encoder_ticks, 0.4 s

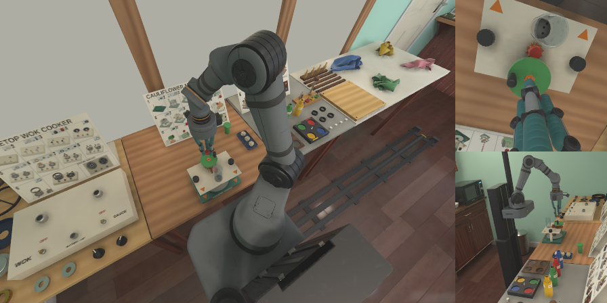R joints 59 -81 18 120 -13 49 132, 422 -20 207, -1 -1 -100, -85 53 0, 21. Torso joints 875. Base. Head -31 55. Camera 1 132 837, 49 -29 -82, -52 -86 0
2716,1126,2258,3414,1900,2603,3545,21,875,0,0,2048,1694,2678

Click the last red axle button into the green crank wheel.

2724,1120,2280,3428,1917,2555,3554,10,875,0,0,2048,1695,2678
